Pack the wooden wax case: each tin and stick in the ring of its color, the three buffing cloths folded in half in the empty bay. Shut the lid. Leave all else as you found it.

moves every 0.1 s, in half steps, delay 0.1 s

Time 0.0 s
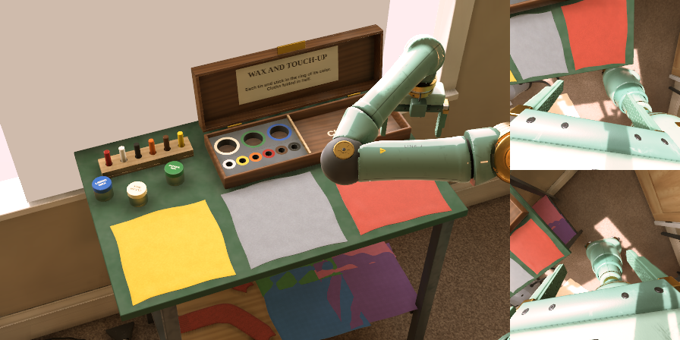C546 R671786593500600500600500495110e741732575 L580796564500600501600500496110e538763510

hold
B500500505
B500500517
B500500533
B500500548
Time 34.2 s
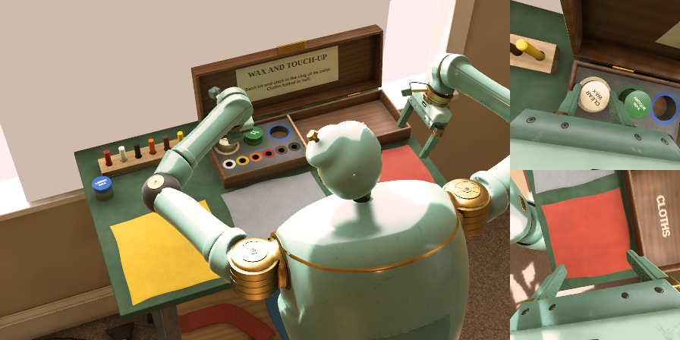C546 R591839602468594488466500594110e667817578 L472858625485591539594500535053e440823545

hold
hold
hold
hold
hold
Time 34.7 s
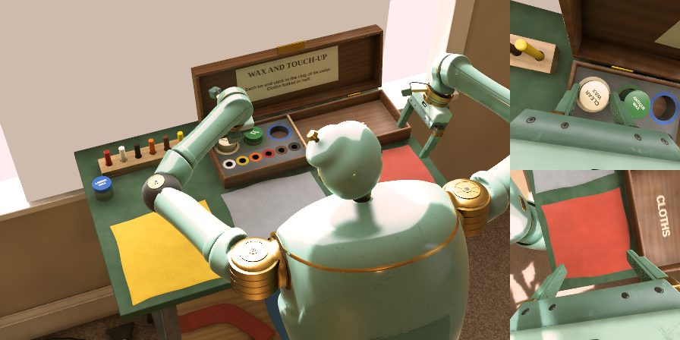C546 R591839602468594488466500594110e667817578 L472858625486591539594500535054e440823545

hold
hold
L500486500
L500474500
L501460498
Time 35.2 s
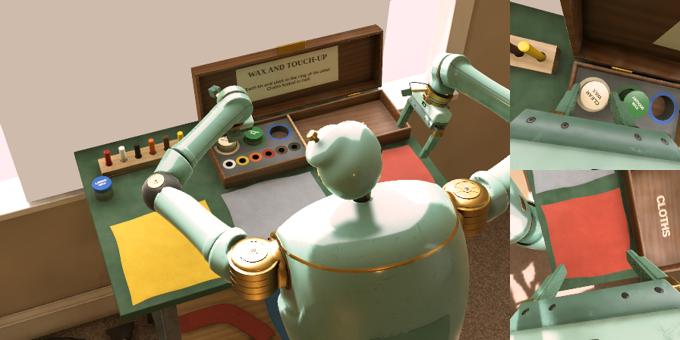C546 R591839602468594488466500594110e667817578 L472856625485591539594500535054e440823545

L497452497500500500504
L482454490
L462464481
L438480469
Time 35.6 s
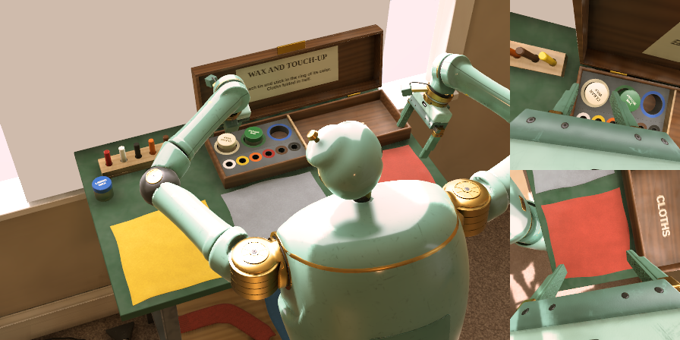C546 R591839602468594488466500594110e667817578 L469847623485591540594500535058e440817544

L418494461
L411500456
L412500454498500499503
L410500454
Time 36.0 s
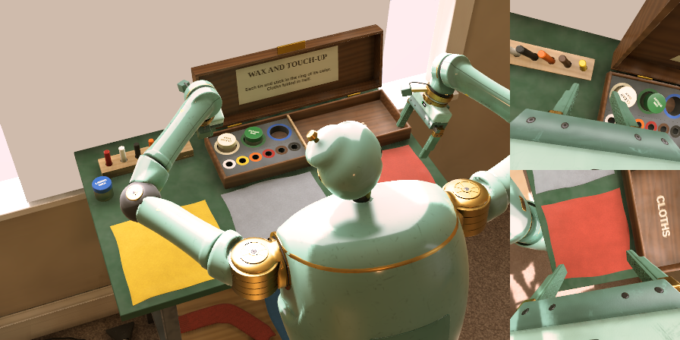C546 R591839602468594488466500594110e667817578 L451846615486591540594500535058e430818533

L411498456500500500504
L411498456
L409500456
L411500456
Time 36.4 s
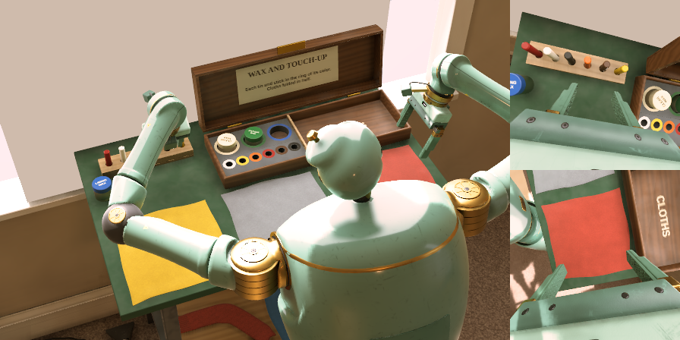C546 R591839602468594488466500594110e668817578 L431846605486591540594499535063e422820519

L411500456500500500504
L411498456
L412500454
L411500456
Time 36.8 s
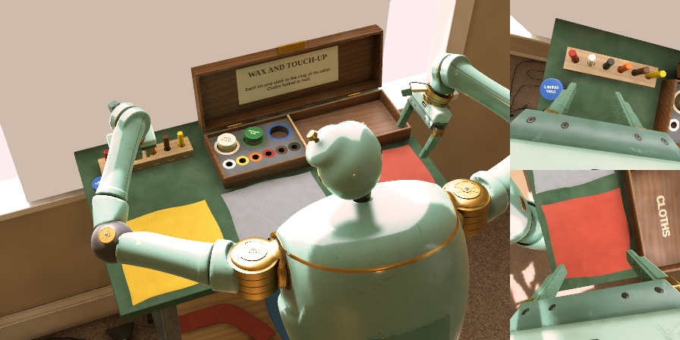C546 R591839602468594488466500594110e667817578 L411846596486591540594499534067e418821507

L418500461499498502503
L439512468
L461526479
L478538489500500500500
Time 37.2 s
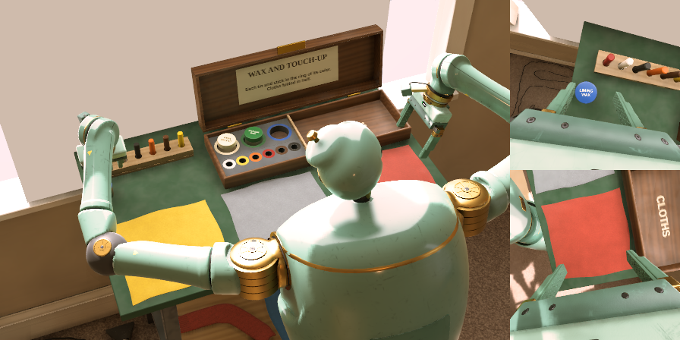C546 R591839602468594488466500594110e667817578 L395848588486591540594500535070e416821500

L493542496
L501540498
L503534499
L501526498
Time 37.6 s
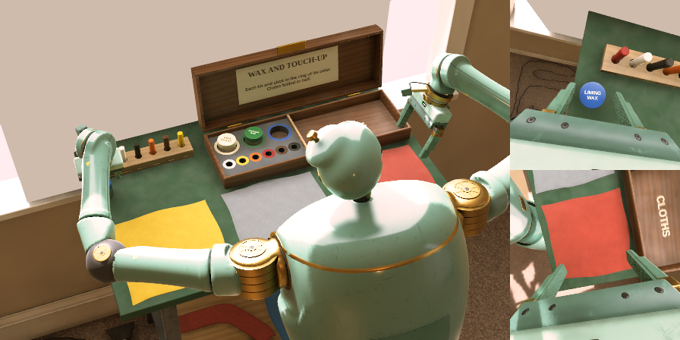C546 R591839602468594488466500594110e667817578 L394857587486591539594500535070e416824497

L501518498
L503508499
hold
L500500500
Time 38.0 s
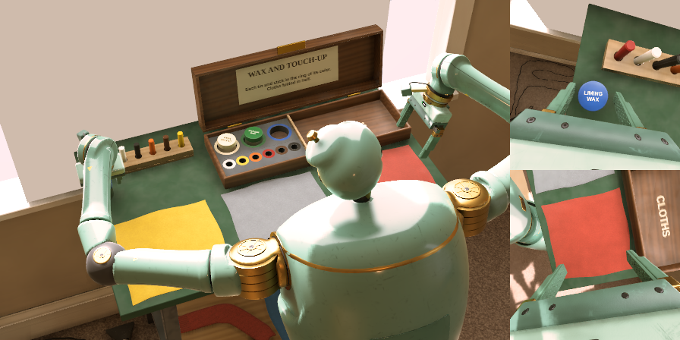C546 R591839602468594488466500594110e667817578 L394860587485591539594500535070e416826496

L500500500500500500471
hold
hold
hold
hold
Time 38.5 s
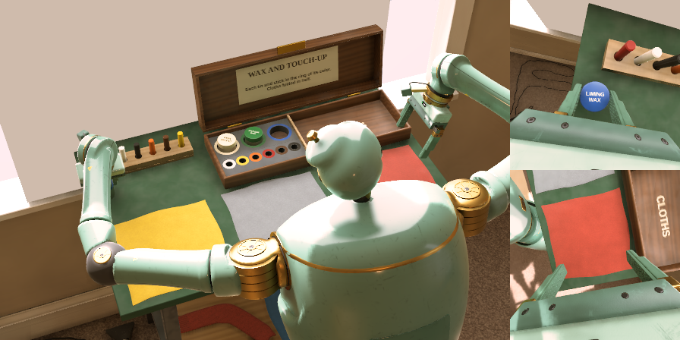C546 R591839602468594488466500594110e667817578 L394861587486591539594500535048e416826496

hold
L501486498500500500490
L501472498
L500458500
L502450501
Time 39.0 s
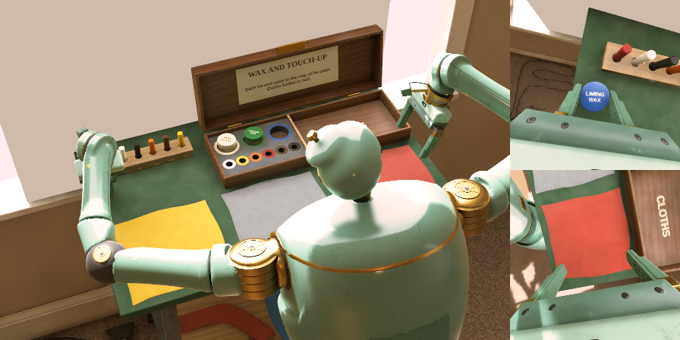C546 R591839602468594488466500594110e667817578 L394857587486591539594500535048e416825497

L508444502
L516444507
L535454516
L553468524
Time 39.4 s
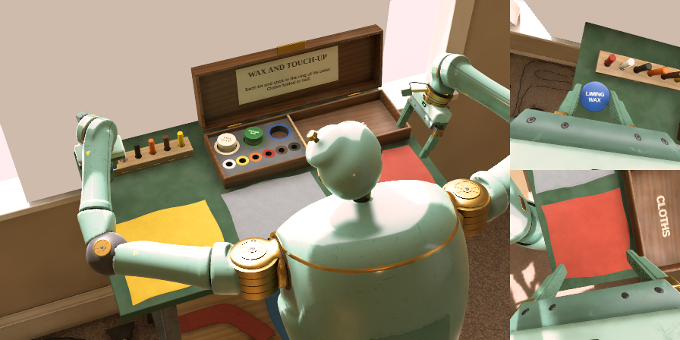C546 R591839602468594488466500594110e667817578 L397845589486591539594500535048e416821500

L574482532
L588494539
L596498542
L598498542
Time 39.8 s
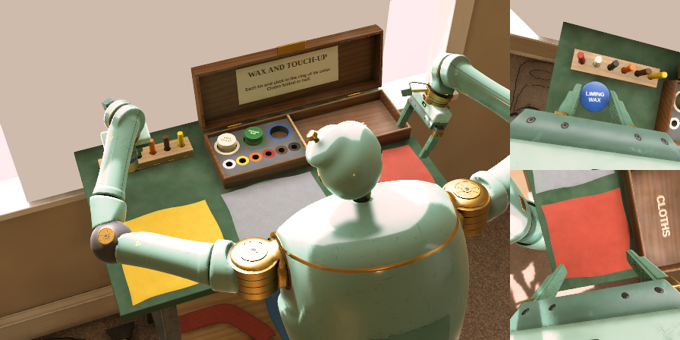C546 R591839602468594488466500594110e667817578 L413842596485591539594500535048e418820507

L596498542
L594498541
L598498542
L596496542
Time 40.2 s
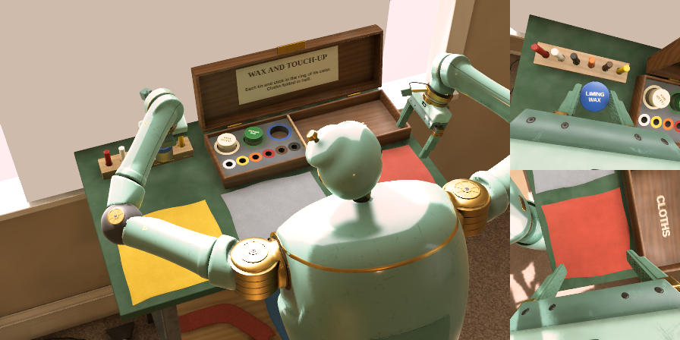C546 R591839602468594488466500594110e667817578 L435842606485591539594500535048e422819519

L596498542
L594498541502500501500
L594498541
L594496541
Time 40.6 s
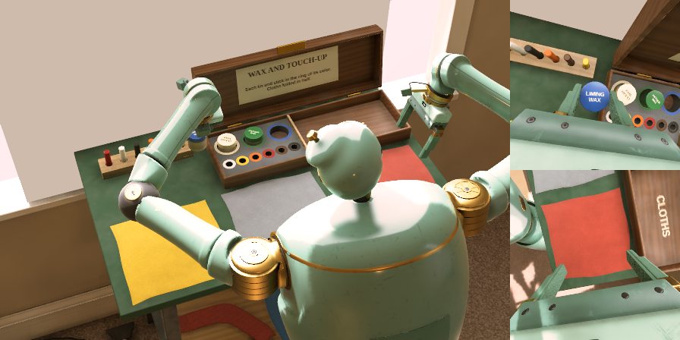C546 R591839602468594488466500594110e667817578 L456842615485591539594500535048e430817533

L596496540
L596498540
L596498542
L594496541
